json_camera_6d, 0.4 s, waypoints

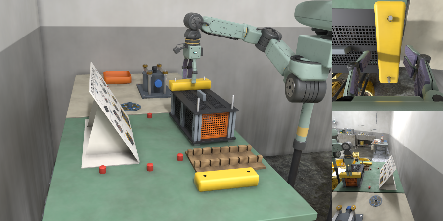R 109 -148 1415, -2 93 35, -28 -35 89, 74. Base. Camera 549, 2 -94 -35
{"arm": {"position": [0.109, -0.148, 1.415], "rotation": [-0.959, 0.080, -0.271, -0.282, -0.346, 0.895], "gripper": 0.074}, "base": [0.000, 0.000, 0.000]}

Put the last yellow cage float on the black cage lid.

{"arm": {"position": [0.131, -0.119, 1.269], "rotation": [-0.963, 0.074, -0.258, -0.267, -0.350, 0.898], "gripper": 0.074}, "base": [0.000, 0.000, 0.000]}
